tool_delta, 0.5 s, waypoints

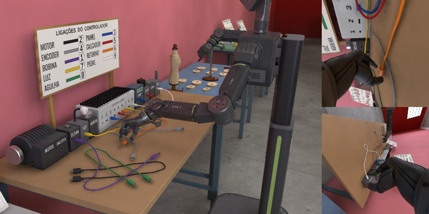R 260 428 2172, -55 81 18, -31 0 -95, 14, tips 12 21 104, 13 58 105, 6 36 62, -8 34 55, -18 33 50. L -143 631 1365, -34 71 -62, 88 2 -47, 17, tips 13 -19 104, 13 -60 105, 6 -37 63, -9 -34 55, -18 -32 50. Base. Camera 652, 1 33 94, 100 -2 0

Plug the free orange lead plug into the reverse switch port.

R500500500500500501501t500500500i500499500m500500500r500500500l501500499 L506502511500500500498t500498501i500503500m500500500r500500500l500500500 B500500500
